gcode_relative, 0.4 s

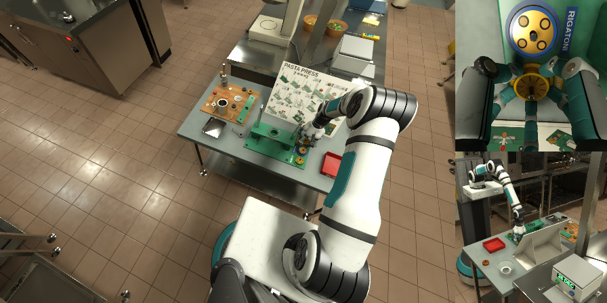R 666 32 31, -1 1 -100, 80 60 0, 43, tips 0 -29 147, 29 -9 147, 18 24 147, -17 23 146, -27 -9 147. Base. Camera 3 214 890, 43 19 -88, 41 -91 0

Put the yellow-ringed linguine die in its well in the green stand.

G91 G1 X0.0 Y0.0 Z0.0 A0.0 B0.0 C0.0 S49.8
M100 (thumb) 0.0 -9.3 2.3
M100 (index) 10.6 -3.0 3.0
M100 (middle) 7.1 9.6 3.1
M100 (ring) -6.2 9.0 2.9
M100 (little) -10.6 -2.8 2.5
